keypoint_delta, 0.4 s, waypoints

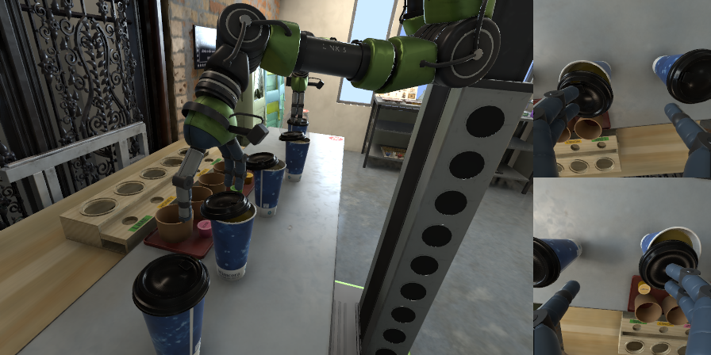R 124 220 1002, 2 100 1, -8 1 -100, 105, tips 0 -62 145, 12 60 146, -12 61 146. L -71 220 383, 0 100 0, -46 0 -89, 105, tips 0 62 145, 12 -60 146, -12 -61 146. Base. Camera 438, 3 43 90, 100 -7 0

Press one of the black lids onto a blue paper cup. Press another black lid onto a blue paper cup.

R493499420489501495505498503t500500500i500500500m500500500 L515498560501500497499498508t500501500i500499500m500500500 B500500500
